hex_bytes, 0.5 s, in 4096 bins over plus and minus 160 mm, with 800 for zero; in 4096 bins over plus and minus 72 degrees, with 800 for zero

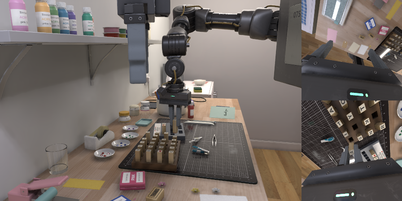R 87 287 903, 0 100 0, -90 0 44, 14. L -16 35 377, 0 100 0, 2 0 100, 110. Base. Camera 1106, 0 22 98, 100 2 0

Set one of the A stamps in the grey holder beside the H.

6239DD7177FD808E0EE88800800800800800800000800800800
